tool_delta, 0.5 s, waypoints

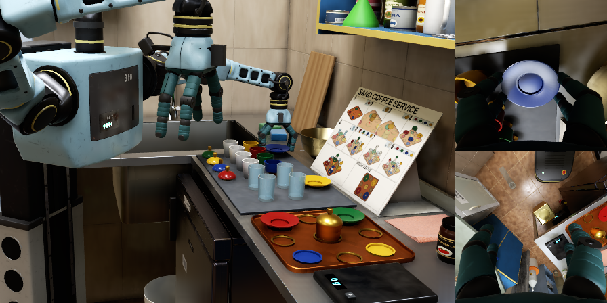R -51 191 861, 0 100 0, 37 0 93, 112, tips 19 -66 131, 19 66 131, -19 66 131, -19 -66 131. L 183 487 1841, 1 100 -7, 99 0 12, 78, tips 19 45 131, 19 -49 131, -19 -47 131, -19 46 131. Base. Camera 526, 1 27 96, 100 -3 0

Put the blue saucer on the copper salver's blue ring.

R500499500500500500500t500500500i500500500m500500500r500500500 L409489436501500508485t500491500i500515500m500513500r500485500 B500500500
